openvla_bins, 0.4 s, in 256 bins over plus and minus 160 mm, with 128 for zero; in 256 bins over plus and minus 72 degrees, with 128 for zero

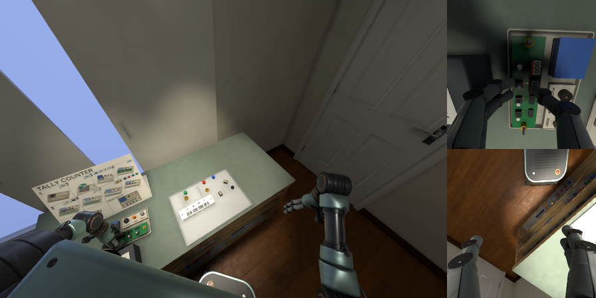R 346 274 639, 0 70 72, -97 -17 16, 126, tips 0 -75 146, 12 74 147, -12 74 147. L -512 437 729, 0 70 71, -45 -64 63, 28, tips 0 25 148, 12 -20 146, -12 -20 147. Base. Head 14 46. Camera 1664, 0 -70 -72

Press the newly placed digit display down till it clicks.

128 128 128 128 128 128 255 128 128 128 128 128 128 128 128 128 128 118 118 128 128 128 57 128 121 125 128 128 128 128 128 128 128 128 128 128 128
